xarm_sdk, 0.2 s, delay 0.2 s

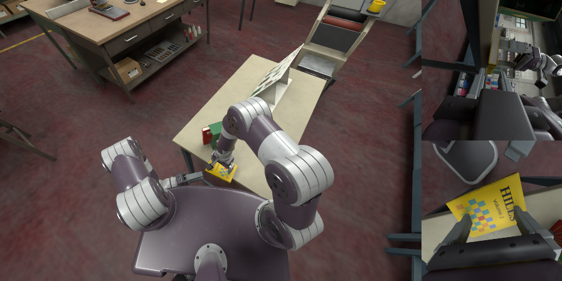R 326 -19 832, 0 0 -100, 52 85 0, 93. L 266 89 811, 38 -92 0, -1 -1 100, 32. Base. Camera 7 7 1625, 51 5 -86, 10 -99 0
right.set_servo_cartesian([326.2, -18.7, 831.9, 180.0, 0.0, 148.7])
right.set_gripper_position(842)
left.set_servo_cartesian([266.1, 88.6, 811.1, 90.2, -0.6, 22.5])
left.set_gripper_position(293)
base.move(0.0, 0.0, 0.0)

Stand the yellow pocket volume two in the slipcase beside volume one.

right.set_servo_cartesian([324.8, -16.6, 838.2, 179.6, -0.3, 149.1])
right.set_gripper_position(847)
left.set_servo_cartesian([275.1, 83.9, 811.3, 90.2, -0.5, 22.8])
left.set_gripper_position(456)
base.move(0.0, -0.1, 0.0)
